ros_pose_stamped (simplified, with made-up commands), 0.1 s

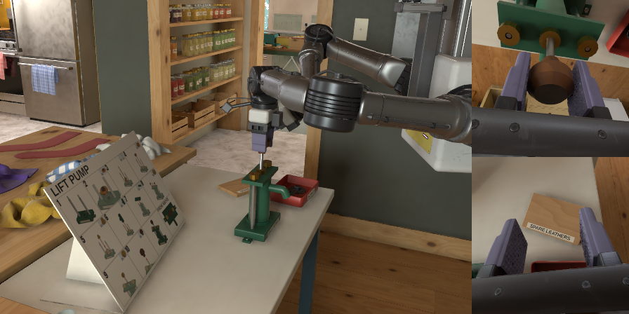R 494 -213 213, 75 -25 -62, -32 -95 0, 57. L 515 59 241, 0 0 -100, -33 -95 0, 41. Base. Camera 534 1226 617, 4 -94 -33, -100 -5 3
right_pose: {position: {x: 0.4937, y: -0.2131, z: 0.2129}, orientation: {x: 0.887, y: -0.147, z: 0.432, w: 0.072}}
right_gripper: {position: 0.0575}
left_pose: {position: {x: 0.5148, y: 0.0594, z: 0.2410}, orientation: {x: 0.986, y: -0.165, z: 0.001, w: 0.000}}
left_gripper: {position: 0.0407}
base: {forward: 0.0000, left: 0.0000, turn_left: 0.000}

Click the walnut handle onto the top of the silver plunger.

right_pose: {position: {x: 0.4936, y: -0.2130, z: 0.2128}, orientation: {x: 0.887, y: -0.147, z: 0.432, w: 0.072}}
left_pose: {position: {x: 0.5148, y: 0.0594, z: 0.2330}, orientation: {x: 0.986, y: -0.165, z: 0.001, w: 0.001}}
left_gripper: {position: 0.0307}
base: {forward: -0.0001, left: 0.0001, turn_left: 0.000}
